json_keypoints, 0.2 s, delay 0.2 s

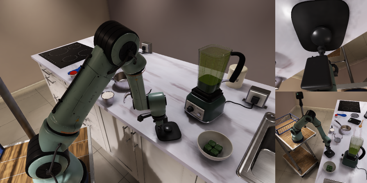R 717 93 27, 8 -2 -100, 0 -100 2, 0. Camera 472 -465 711, 20 79 -58, 96 -29 -7
{"arm": {"points": [707.3, 94.7, 146.4, 717.3, 102.9, 26.7, 717.2, 82.9, 27.0]}}

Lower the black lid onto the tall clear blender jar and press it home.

{"arm": {"points": [706.6, 94.6, 135.8, 716.7, 102.8, 16.1, 716.7, 82.8, 16.4]}}
